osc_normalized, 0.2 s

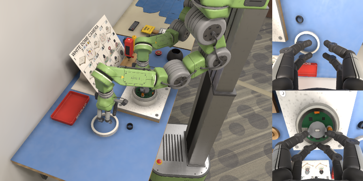R 296 71 119, 0 0 -100, 29 96 0, 43, tips 19 -29 146, 18 29 146, -18 6 146, -18 -10 146. L 435 326 169, 0 0 -100, 26 97 0, 27, tips 19 22 147, 18 -22 146, -18 -21 146, -18 22 147. Base. Camera 292 990 1042, 2 -69 -72, -100 -5 2

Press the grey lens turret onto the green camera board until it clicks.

[0.000, -0.002, 0.103, 0.000, 0.000, 0.000, -0.05, 0.000, -0.066, 0.005, 0.000, 0.062, 0.005, 0.000, 0.111, 0.004, 0.000, -0.111, 0.004, 0.000, 0.000, 0.000, 0.000, 0.000, 0.000, 0.56, 0.000, 0.000, 0.000, 0.000, 0.000, 0.000, 0.000, 0.000, 0.000, 0.000, 0.000, 0.000, 0.000, 0.000, 0.000]
